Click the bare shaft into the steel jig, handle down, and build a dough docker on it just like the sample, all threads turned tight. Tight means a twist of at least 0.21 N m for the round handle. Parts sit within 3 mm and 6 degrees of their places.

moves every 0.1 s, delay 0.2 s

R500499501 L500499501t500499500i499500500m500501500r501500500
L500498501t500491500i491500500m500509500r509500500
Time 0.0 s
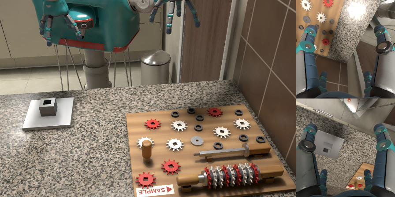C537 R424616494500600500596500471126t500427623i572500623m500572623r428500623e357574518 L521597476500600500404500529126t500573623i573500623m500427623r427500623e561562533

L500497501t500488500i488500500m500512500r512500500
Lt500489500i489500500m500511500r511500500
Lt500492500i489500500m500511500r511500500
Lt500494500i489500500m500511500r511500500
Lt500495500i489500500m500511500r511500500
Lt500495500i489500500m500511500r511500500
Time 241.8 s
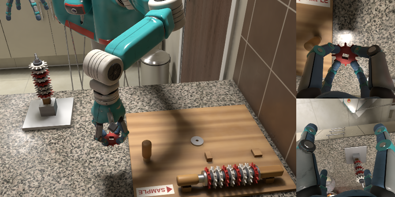C537 R393603513500600500571500429126t500427623i572500623m500572623r428500623e346575561 L474644397500600500450500414034t500523623i523500622m500476622r476500622e515583456

L460475530501498501500
L461475532501498501500
L462475533500498500500t500487494r517501493e487491497
L463476534500498500500e485490497
L464476536501498500500
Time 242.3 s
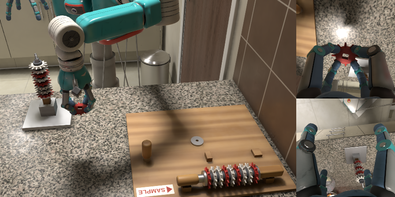C537 R393603513500600500571500429126t500427623i572500623m500572623r428500623e346575561 L452630413500600501453501412034t500523623i523500622m500476622r476500622e511578455

L466477536501498500500
L466476537500498500500
L467476539500498500500
L468476540501498500500
L469476540501498500500
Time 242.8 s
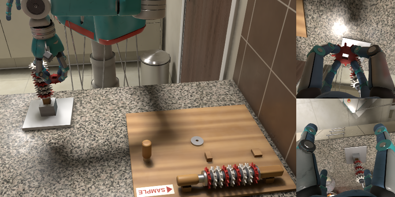C537 R393603512500600500571500429126t500427623i572500623m500572623r428500623e346575561 L433618433501600501456501410034t500523622i523500622m500476622r476500622e502574454

L471477540500498501500
L475482536500498501500
L479490530
L487503519
L495513509e495503499
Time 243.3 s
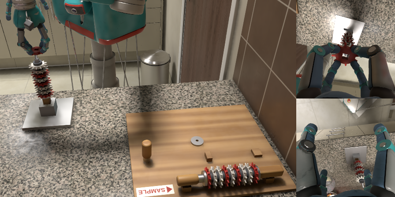C537 R393603513500600500571500429126t500427623i572500623m500572623r428500623e346575561 L417608453500600501460501409034t500523622i523500622m500476622r476500622e488570453

L500511503e500500500
hold
hold
L500498501
L500499501
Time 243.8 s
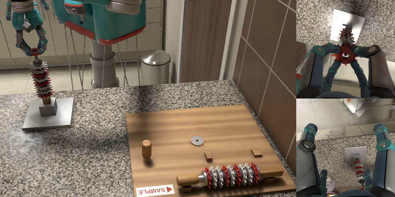C537 R393603513500600500571500429126t500427623i572500623m500572623r428500623e346575561 L414611457500600501460501409034t500523622i523500622m500476622r476500622e485570453

L500503503501499499500
L499508504502499498500
L499509503
L500508502
L501506501
L501504501
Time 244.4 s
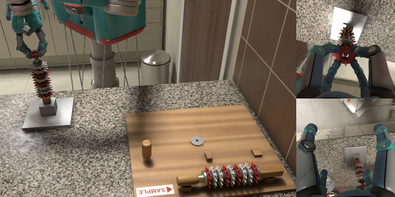C537 R392603512500600500571500429126t500427623i572500623m500572623r428500623e346575561 L413615458502600503460504408034t500523622i523500622m500476622r476500622e484571453

L501502501
L501502501i483501493r517501493
hold
hold
L501500500501501500500
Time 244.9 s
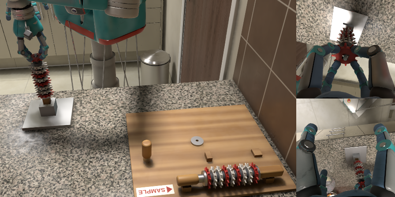C537 R393603513500600500571500429126t500427623i572500623m500572623r428500623e346575561 L414617458502600503460504408033t500523622i523500622m500476622r476500622e484572452

L501499499502501500500
Li483501493m501518492r517501493
Li483501493m501518492r517501493
L501499501i483501493m501518492r517501493
L501500501i483501493m501518492r516501493
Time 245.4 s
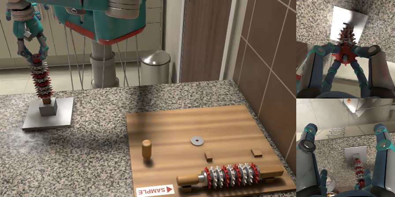C537 R393603512500600500571500429126t500427623i572500623m500572623r428500623e346575561 L414617457502600505460505409033t500523622i523500622m500476622r476500622e484572452

Li483501493m501518492r516501493
Li483501493m501518492r516501493
Li483501493m501518492r516501493
Li483501493m501518492r516501493
L500499501i483501493m501518492r516501493
L500502501i483501493m501518492r516501493
L500505501i483501493m501518492r516501493
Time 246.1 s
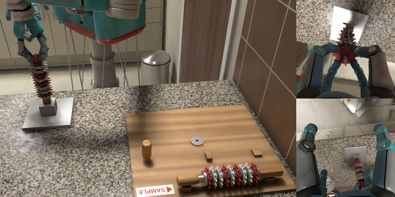C537 R393603513500600500571500429126t500427623i572500623m500572623r428500623e346575561 L414618457502600505460505409033t500523622i523500622m500476622r476500622e484573452

L501503501i483501493m501518492r516501493
Li483501493m501518492r516501493
Li483501493m501518492r516501493
Lt500487494i483501493m501518492r516501494
Li487501495m501518492r512501495
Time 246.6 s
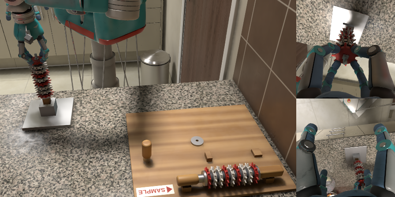C537 R393603513500600500571500429126t500427623i572500623m500572623r428500623e346575561 L414619458502600505460505409033t500523622i523500622m500476622r476500622e484573452

Lt500496499i498501500m501510497r502501501
Lt500514505i522501506m500489505r478501506
Lt500533505i555500498m500465504r445500497
Lt500543501i563500490m500460502r438500489
Lt500535496m500465497
Lt500520495i524500487m500477495
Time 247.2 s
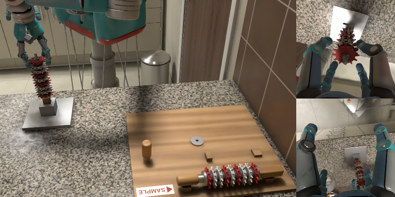C537 R393603513500600500571500429126t500427623i572500623m500572623r428500623e346575561 L414619458502600505460505409088t500552628i567500626m500451628r433500625e484573452

Li510500493r489500493
Lm500493498r492500494
Lt500502499i504500496r494500495
L501497501t500501500i503500497r495500496
L501486501i503500497
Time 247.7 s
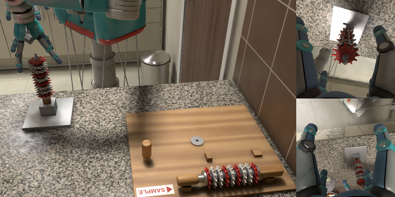C537 R393603512500600500571500429126t500427623i572500623m500572623r428500623e346575561 L414619457502600505460505409126t500572623i591500613m500428623r408500612e484573452

L502474499t500495500i506500495m500504500
L509467494t500487500m500512500
L520470488m500512500
L531488480499500500500t500490500m500511500
L539508475t500493500m500511500
